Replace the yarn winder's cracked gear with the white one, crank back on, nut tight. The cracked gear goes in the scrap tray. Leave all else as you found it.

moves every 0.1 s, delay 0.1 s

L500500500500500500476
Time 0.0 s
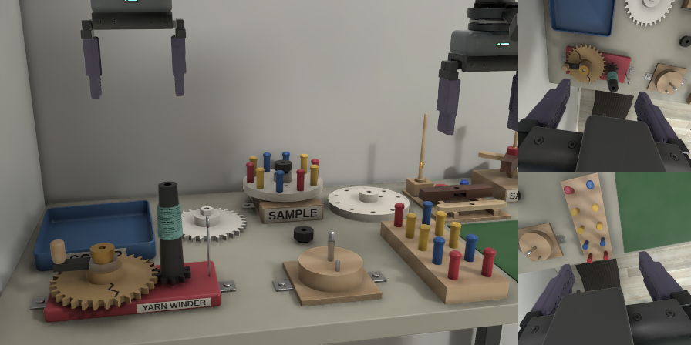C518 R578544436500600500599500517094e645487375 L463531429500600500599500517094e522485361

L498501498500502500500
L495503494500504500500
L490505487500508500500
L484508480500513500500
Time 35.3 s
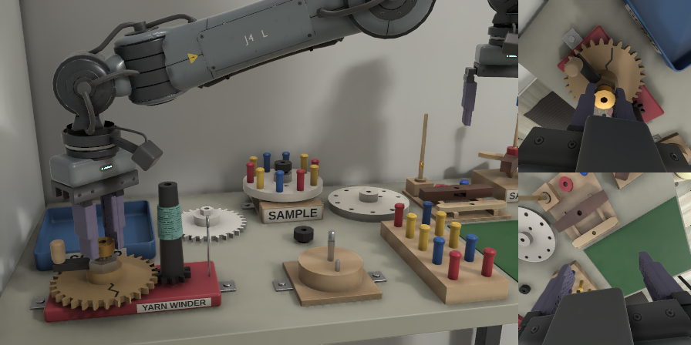C518 R604553482500600500598500482094e646496402 L451579414500600500556500583028e537498412

L501500499499476500500
L501501500499490499500
hold
hold
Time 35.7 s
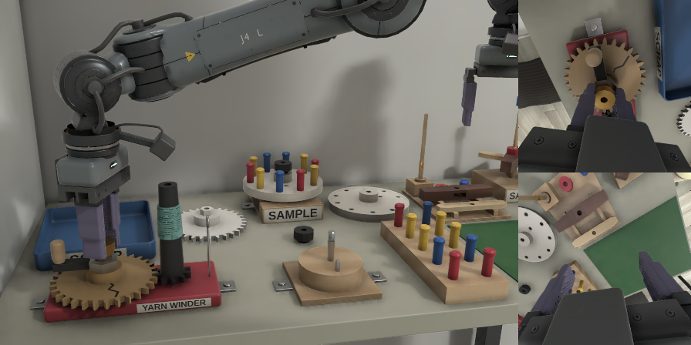C518 R604553482500600500598500482094e646496402 L451579414500600499521501598028e535498415

hold
Le502500497
Le505501489
Le506501484
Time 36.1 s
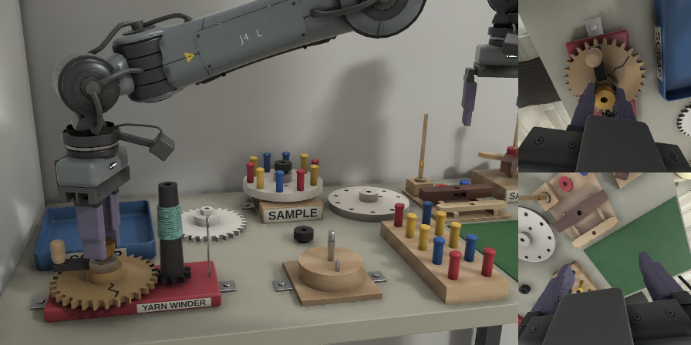C518 R604553482500600500598500482094e646496402 L451579414500600500521500598028e535498415

Le505501483
L501500500501500500500e504501484
Le502500484
Le499500485
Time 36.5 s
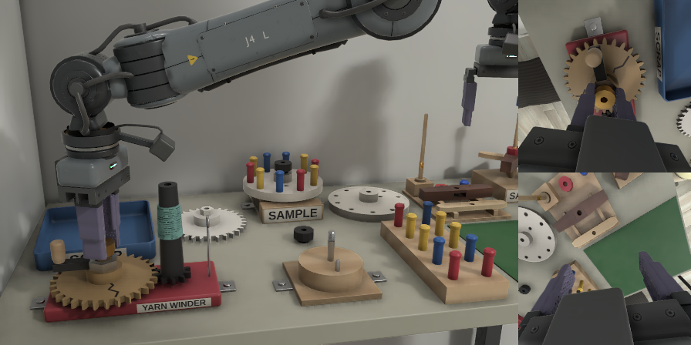C518 R604553482500600500598500482094e646496402 L451579414500600500521500598028e537498407

Le497500485
Le496500485
Le494499485
Le492499485
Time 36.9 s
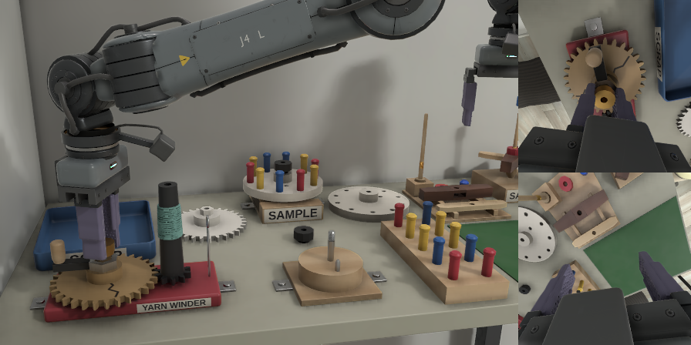C518 R604553482500600500598500482094e646496402 L451579414500600500521500598028e536498400

Le490498484
Le488498483
Le486497482
Le484496481
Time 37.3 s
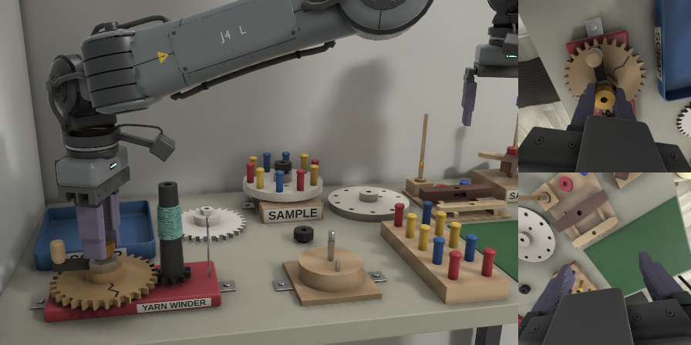C518 R604553482500600500598500482094e646496402 L451579414500600500521500598028e530497391

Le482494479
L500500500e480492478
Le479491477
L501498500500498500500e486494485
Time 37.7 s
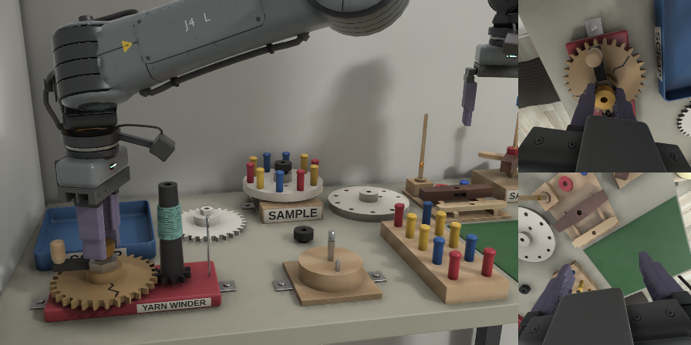C518 R604553482500600500598500482094e646496402 L451579414500600500521500598028e524495384

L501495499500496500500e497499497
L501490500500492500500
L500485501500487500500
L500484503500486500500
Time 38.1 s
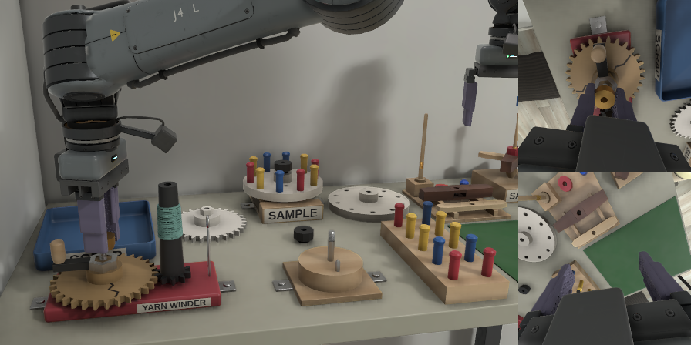C518 R604553482500600500598500482094e646496402 L451576414500600500511500599028e522494381

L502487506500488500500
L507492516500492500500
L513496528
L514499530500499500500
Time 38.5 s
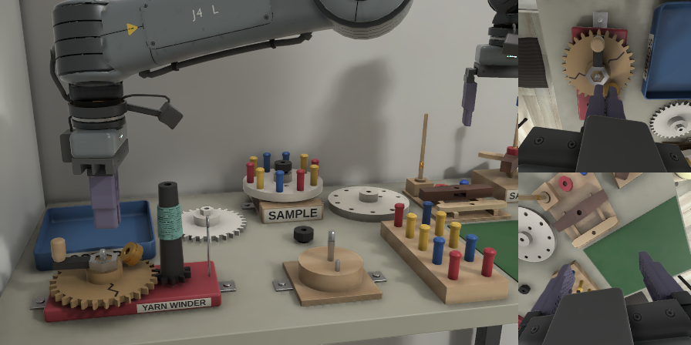C518 R604553482500600500598500482094e646496402 L454571421500600500496500600000e528497390

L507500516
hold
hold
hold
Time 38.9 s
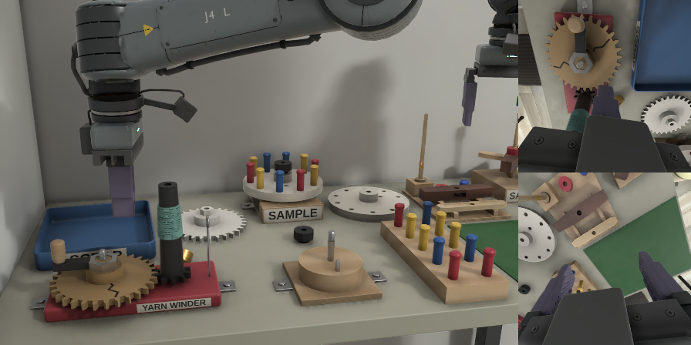C518 R604553482500600500598500482094e646496402 L456571425499600500495500600000e529497391

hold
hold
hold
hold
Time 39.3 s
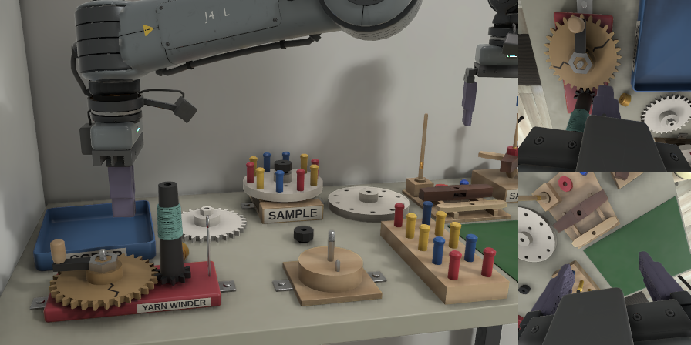C518 R604553482500600500598500482094e646496402 L456571425499600500495500600000e529497391

L500500500500499500540
L501501502500495500540
L503502506500489499540
L505503511500479499540
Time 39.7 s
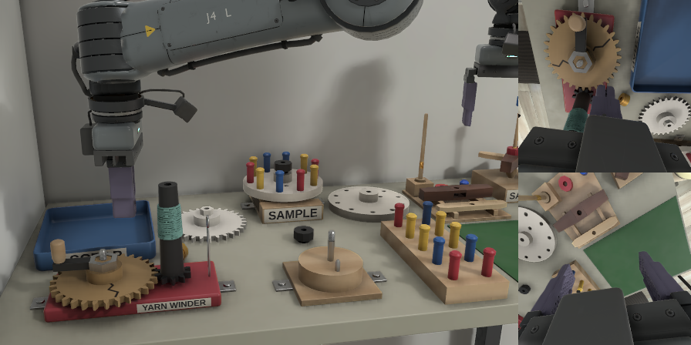C518 R604553482500600500598500482094e646496402 L456571426500600500490500599008e529497391

L507504515500470500530
L509505518500464501500
L510506518500462500500
L512506517500461500500
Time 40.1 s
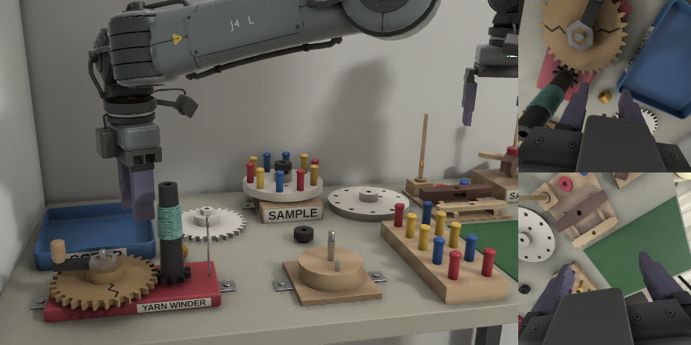C518 R604553482500600500598500482094e646496402 L460573433500600500445500583045e534498395

L514505515500461500500
L516505512500461500500
L517506511500462500500
L515508509500468501500
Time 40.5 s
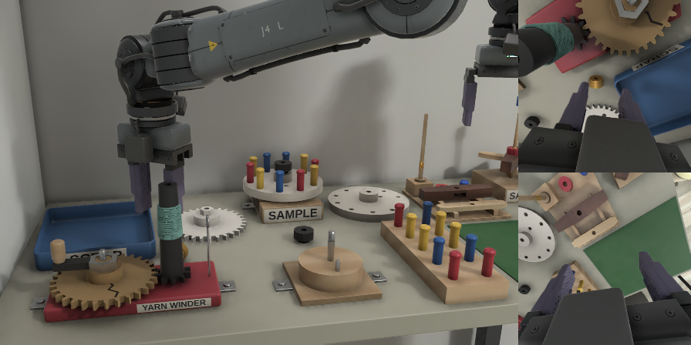C518 R604553482500600500598500482094e646496402 L466576439501600500407500537045e541498397

L512510507499475501500e504499496
L506511504499485500500e499500497
L502510502500494500500e498500500
L501507500e499500500
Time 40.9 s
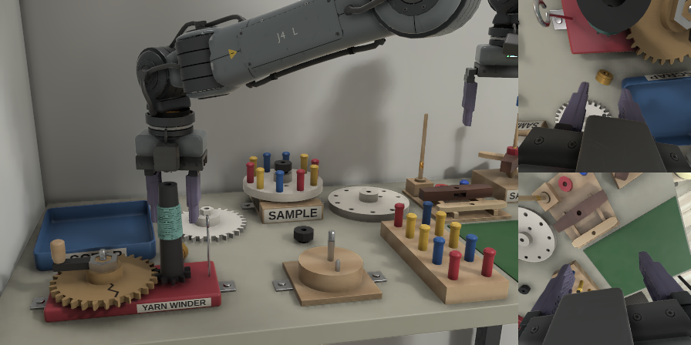C518 R604553482500600500598500482094e646496402 L470580442500600500400500505045e544497397

L500503500500500500500e499500500
L500501500500500500500e499500500
L500500500
hold
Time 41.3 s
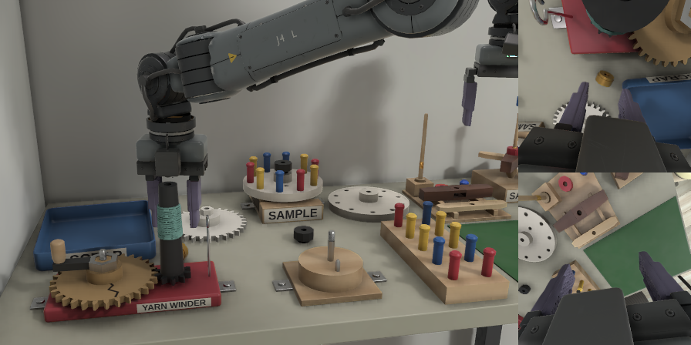C518 R604553482500600500598500482094e646496402 L471581442500600500400500504045e543497397

hold
L500502501497502500493
L500504503492504501500
L501507505486508503500
L503510506480512503500
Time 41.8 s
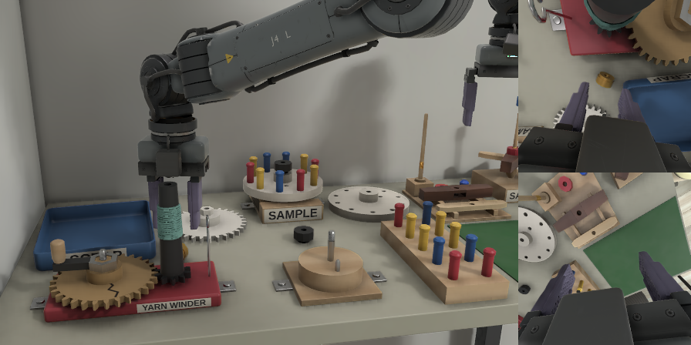C518 R604553482500600500598500482094e646496402 L471583443498600491400499509038e535497392

L503511505478513503500
L502511505481511503500
L501514500487507502500
L499517495493504501500
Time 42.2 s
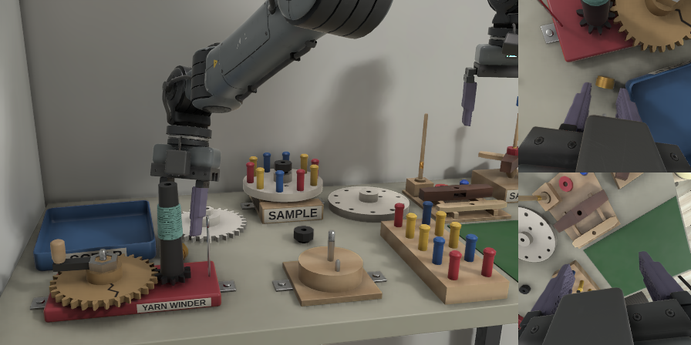C518 R604553482500600500598500482094e646496402 L472587445490593465403499525038e519496394

L499516494
L499512495500501500462
L500507497
hold
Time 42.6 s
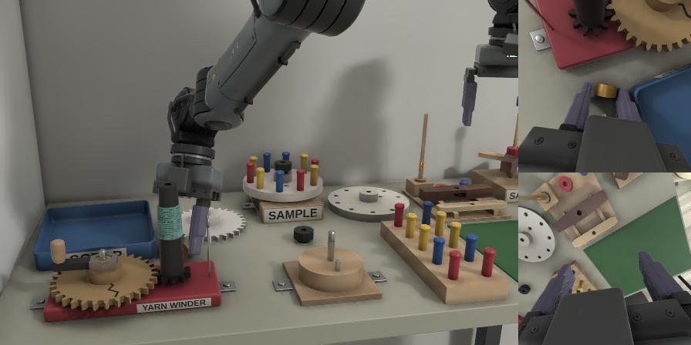C518 R604553482500600500598500482094e646496402 L471594442488591459404500529038e515496398

L500500501
hold
hold
hold
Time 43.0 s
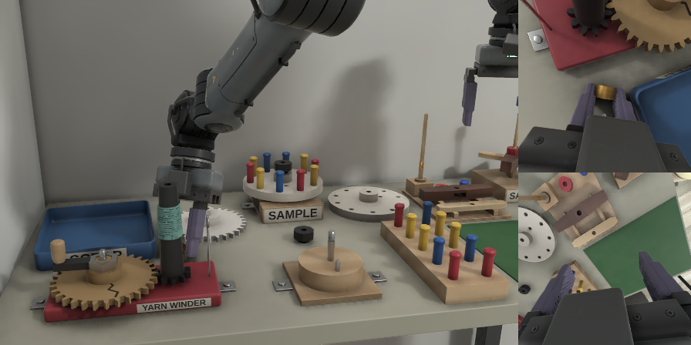C518 R604553482500600500598500482094e646496402 L471595442488591460404500529028e515496398

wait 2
Le495499498
hold
L499498500
L500492500501501500500
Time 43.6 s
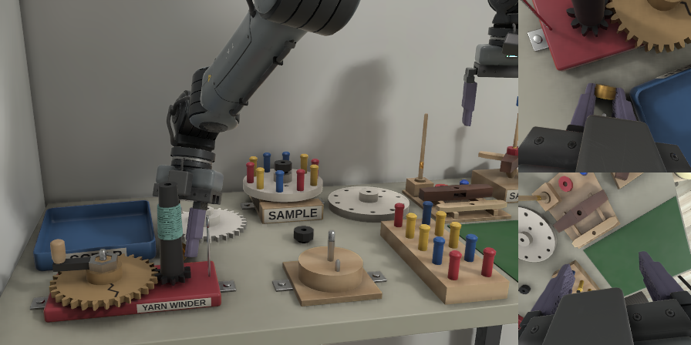C518 R604553482500600500598500482094e646496402 L471595442488591460404500529028e514495398

L501485500503502499500
L501478500504503498500
L504478501505505498500
L510486504508508497500
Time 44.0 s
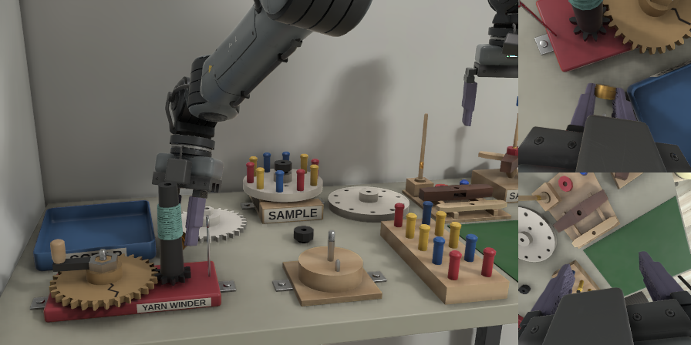C518 R604553482500600500598500482094e646496402 L471588442488592464405500532028e517495392

L519495506511511494500
L527499509515515491500e534501485
L533499512518518489500e540500489
L534499512519519487500e544501501
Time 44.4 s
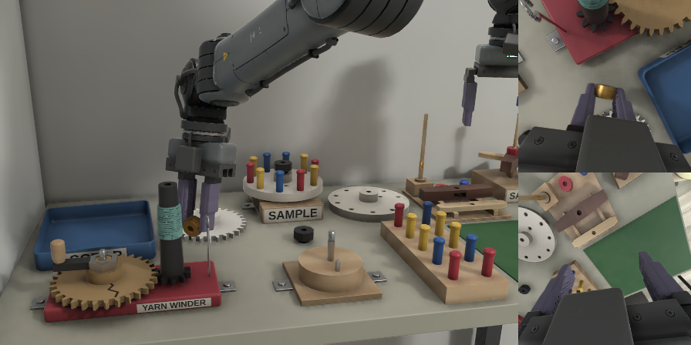C518 R604553482500600500598500482094e646496402 L481584446493599486414502551028e532495383

L533500512518519486500
L532500512517520484500e531504529
L531499510515519483500e512505533
L526499508513517485500e498505531
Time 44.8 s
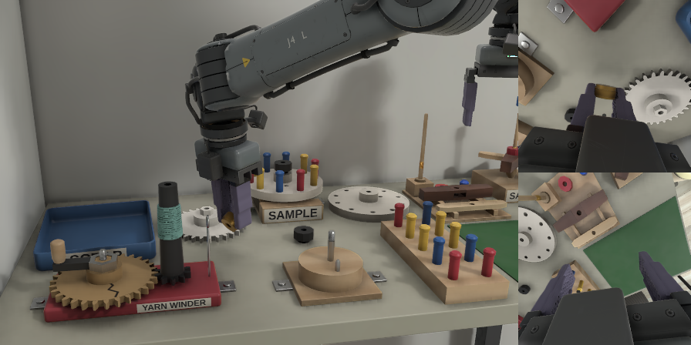C518 R604553482500600500598500482094e646496402 L494584450512599510431501572028e545496390

L519501505511516485500e487504533
L512505503509516484500e469504535
L501506502507515485500e462502536
L497504500505512488500e474499544
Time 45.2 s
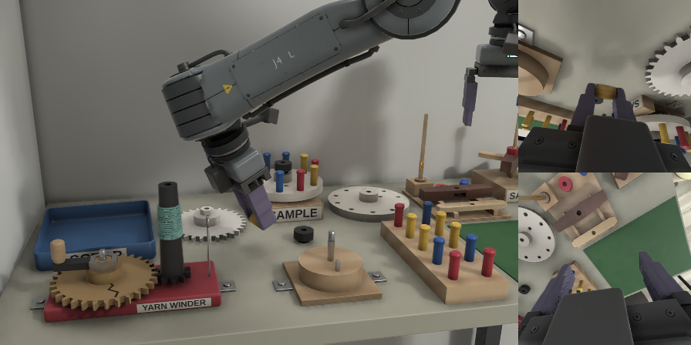C518 R604553482500600500598500482094e646496402 L504585453539590521452501588028e539498403

L502503501504510489500e481497537
L505505501503509490500e477497520
L499505499503508492500e474497508
L498505499503507493500e477497504
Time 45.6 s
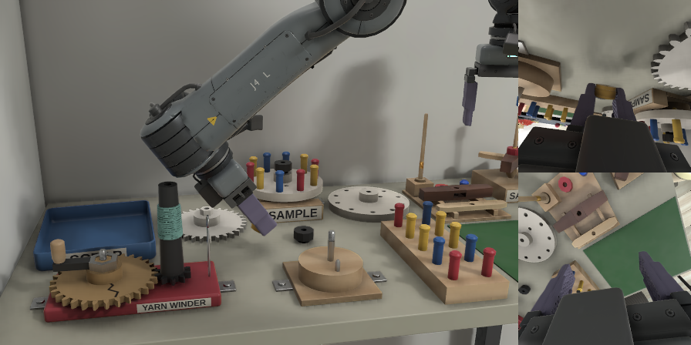C518 R604553482500600500598500482094e646496402 L504587453557580520467500594028e528497417

L500500500500500500500
hold
hold
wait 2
L500500500500502501500
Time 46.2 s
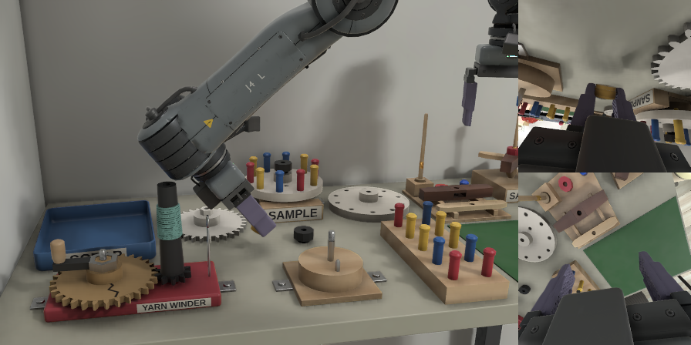C518 R604553482500600500598500482094e646496402 L504587453558579519468501595028e528497418

L501500501500505504500e510500501
L503500504499510507500e519501500
L504501507498513509500e522501495
L503501507498512509500
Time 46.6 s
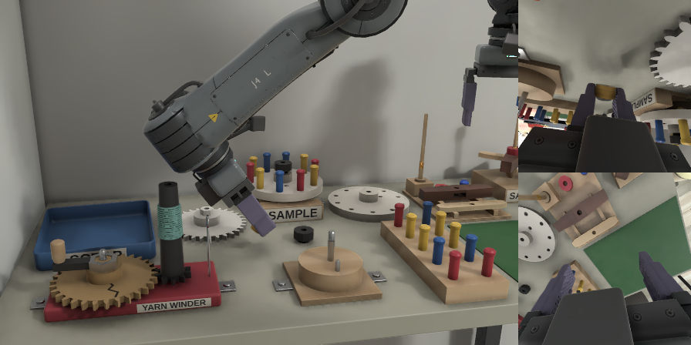C518 R604553482500600500598500482094e646496402 L505587454554583514476500597028e532498418

L502502505499510508500
L501508503500506505500
L501513501500503502500
L500511500
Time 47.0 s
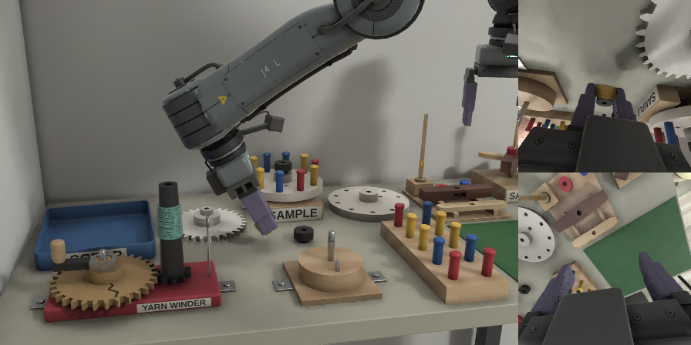C518 R604553482500600500598500482094e646496402 L506589456546589504491500600028e536498412

L500508500
L500504500
hold
hold
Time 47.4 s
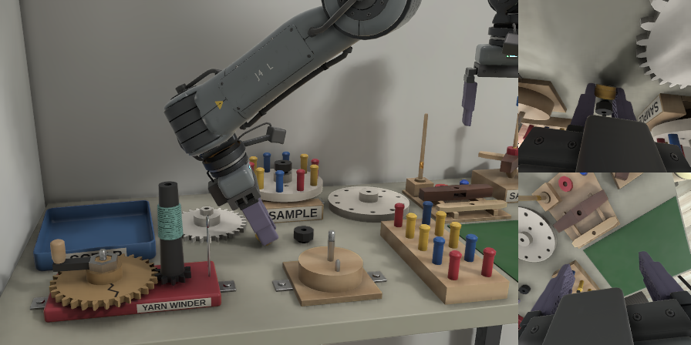C518 R604553482500600500598500482094e646496402 L506593456546589504492500600028e533498410

L500500500
L500500500500500500513
hold
hold
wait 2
